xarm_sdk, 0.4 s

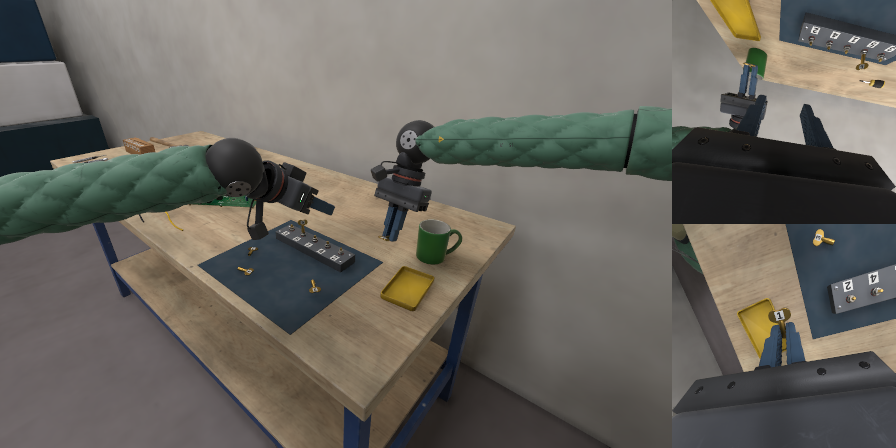R 808 -129 130, -21 23 -95, 71 71 1, 8. L 766 31 226, 58 -58 -58, 70 71 0, 49. Camera 155 -1 519, 88 -1 -48, -1 -100 0
right.set_servo_cartesian([807.6, -128.7, 129.9, 179.4, -18.3, 135.1])
right.set_gripper_position(62)
left.set_servo_cartesian([765.8, 30.7, 225.9, 179.9, 54.9, 135.2])
left.set_gripper_position(375)

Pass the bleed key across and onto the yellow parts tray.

right.set_servo_cartesian([784.1, -180.1, 59.9, 180.0, -3.0, 135.1])
right.set_gripper_position(0)
left.set_servo_cartesian([756.3, 41.8, 236.2, 180.1, 54.7, 135.2])
